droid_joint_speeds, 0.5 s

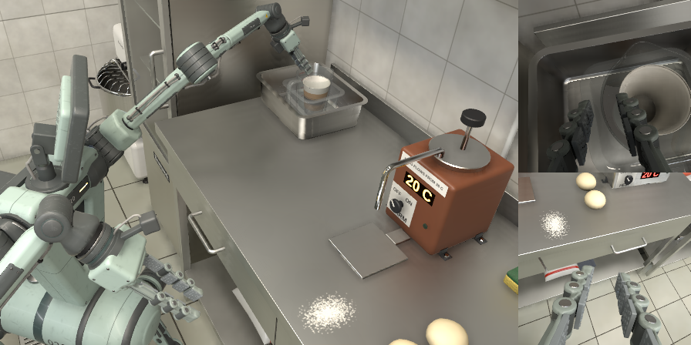R joints 122 64 -72 101 -85 92 26, 558 -296 252, 69 19 -70, 26 -97 -1, 28. L joints 135 19 99 60 63 65 -35, 508 764 152, 43 37 -82, 70 -71 4, 30. Torso joints 238. Camera 795 -754 918, -21 75 -62, 96 29 3

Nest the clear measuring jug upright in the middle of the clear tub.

[0.00, 0.00, 0.00, 0.00, 0.00, 0.00, 0.00, 0.76, 0.06, -0.02, -0.07, -0.06, -0.04, 0.10, 0.05, 0.40, 0.000]
